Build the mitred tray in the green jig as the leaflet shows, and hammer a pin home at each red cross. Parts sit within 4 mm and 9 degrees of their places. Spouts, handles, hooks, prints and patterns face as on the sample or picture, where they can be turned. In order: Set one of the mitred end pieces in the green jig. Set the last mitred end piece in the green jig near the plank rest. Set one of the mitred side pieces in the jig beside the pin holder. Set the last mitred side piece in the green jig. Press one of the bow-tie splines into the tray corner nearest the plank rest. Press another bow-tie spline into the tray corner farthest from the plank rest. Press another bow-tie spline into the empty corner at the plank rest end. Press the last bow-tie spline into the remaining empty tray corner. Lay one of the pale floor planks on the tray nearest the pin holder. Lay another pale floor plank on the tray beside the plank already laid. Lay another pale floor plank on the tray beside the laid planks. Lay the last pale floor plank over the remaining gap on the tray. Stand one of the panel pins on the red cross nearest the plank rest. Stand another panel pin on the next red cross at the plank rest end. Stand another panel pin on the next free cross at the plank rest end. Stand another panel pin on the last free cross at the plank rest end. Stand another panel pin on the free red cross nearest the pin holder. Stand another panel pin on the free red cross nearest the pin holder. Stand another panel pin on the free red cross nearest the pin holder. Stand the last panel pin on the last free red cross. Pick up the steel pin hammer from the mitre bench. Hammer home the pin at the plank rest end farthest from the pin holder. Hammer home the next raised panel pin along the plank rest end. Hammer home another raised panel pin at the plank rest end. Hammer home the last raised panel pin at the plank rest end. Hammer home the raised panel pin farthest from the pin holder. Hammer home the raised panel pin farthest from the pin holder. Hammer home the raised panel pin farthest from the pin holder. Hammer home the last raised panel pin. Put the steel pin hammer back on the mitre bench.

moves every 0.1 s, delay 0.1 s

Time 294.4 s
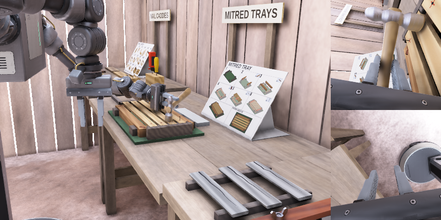C515 R452566452499600500401499488034e423483402 L511579576578513439493599512023e403569651

L501460498
L498495499498500500500
hold
hold
hold
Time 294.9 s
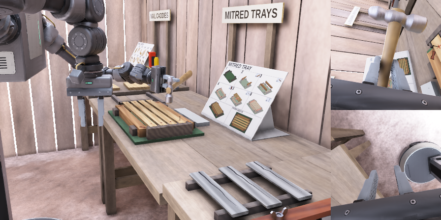C515 R452566452499600500401499488034e423483402 L512561576577510438494599509023e407564655

L529476503484500494500
L551471507475500490500
L533539511499499498500
L496608511528499509500
L493536505509499503500
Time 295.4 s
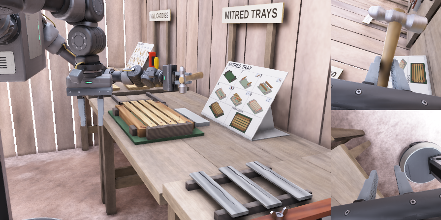C515 R452566452499600500401499488034e423483402 L525560578577496437501600494023e413564647

L510423498475500492500
L503474498494501498500
L487573503523500508500
L493536502508500503500
L512425499475500492500
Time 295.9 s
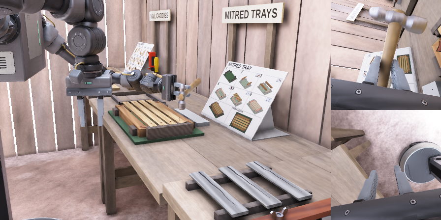C515 R452566452499600500401499488034e423483402 L522576579578510438495599511023e411565648

L503474500494501498500
L485570503522500508500
L493534502508500503500
L513425498475500492500
L504475499494501498500
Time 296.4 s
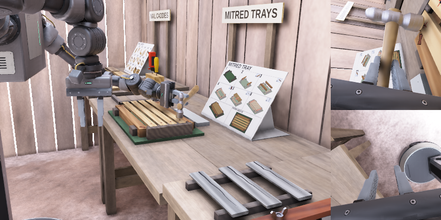C515 R452566452499600500401499488034e423483402 L522576579578508438496600507023e410566648

L485571503523500508500
L492533502508500503500
L512426498475500492500
L504474500493501497500
L486570504522500507500
